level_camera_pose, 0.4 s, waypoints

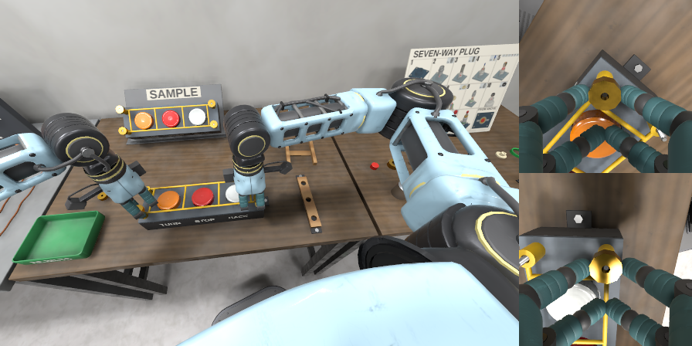R -22 437 244, 0 100 0, 15 0 -99, 21, tips 18 -18 131, 19 19 131, -19 7 127, -19 -7 127. L -288 437 226, 1 100 0, -72 1 70, 21, tips 18 18 131, 19 -20 132, -19 -7 127, -19 6 127. Base. Camera 533, 0 80 59, 100 0 0
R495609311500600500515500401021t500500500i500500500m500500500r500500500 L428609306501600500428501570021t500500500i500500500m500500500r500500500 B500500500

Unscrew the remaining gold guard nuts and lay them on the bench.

R496609315500600500424500435035t500492500i500505500m500514503r500485503 L429609302500600501520499598036t500509500i500495500m500486503r500515503
